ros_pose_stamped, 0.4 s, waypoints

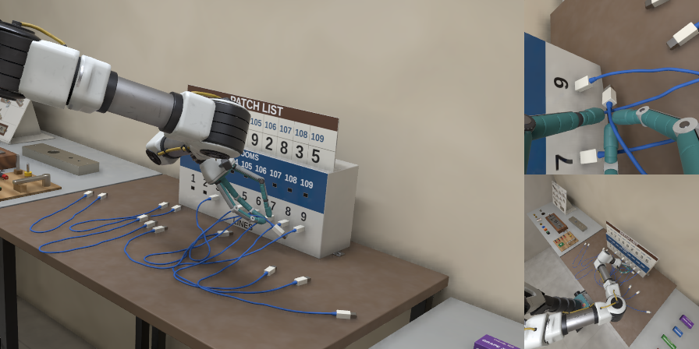R 667 -217 87, 46 -53 -71, -46 54 -71, 8, tips 0 -15 199, 7 3 200, -7 3 200. Base. Camera -512 -1253 646, 72 64 -28, 68 -73 7
pose: {position: {x: 0.6672, y: -0.2175, z: 0.0866}, orientation: {x: -0.323, y: 0.866, z: -0.358, w: 0.134}}
gripper: {position: 0.0078}
thumb: {thumb_x: 0.0000, thumb_y: -0.0153, thumb_z: 0.1994}
index: {index_x: 0.0071, index_y: 0.0033, index_z: 0.2000}
middle: {middle_x: -0.0070, middle_y: 0.0032, middle_z: 0.2000}
base: {forward: 0.0000, left: 0.0000, turn_left: 0.000}

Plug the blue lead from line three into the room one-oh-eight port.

pose: {position: {x: 0.6462, y: -0.2847, z: 0.1075}, orientation: {x: -0.398, y: 0.833, z: -0.347, w: 0.163}}
gripper: {position: 0.0060}
thumb: {thumb_x: 0.0000, thumb_y: -0.0152, thumb_z: 0.1994}
index: {index_x: 0.0055, index_y: 0.0029, index_z: 0.1996}
middle: {middle_x: -0.0056, middle_y: 0.0029, middle_z: 0.1996}
